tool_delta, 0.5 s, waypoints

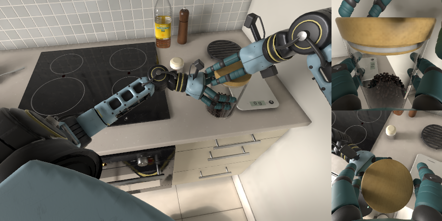R 182 337 399, -33 79 52, 84 0 54, 112, tips 19 -66 131, 19 66 131, -19 65 131, -19 -65 132. L 194 417 387, 99 12 -12, -12 0 -99, 92, tips 19 53 132, 19 -55 132, -19 -55 132, -19 53 132. Camera 1471, 0 80 59, 100 0 0

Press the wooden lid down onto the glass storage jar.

R520500460t500501500i500500500m500501500r500499500 L501500500500500500485t500465498i500558491m500558491r500444490
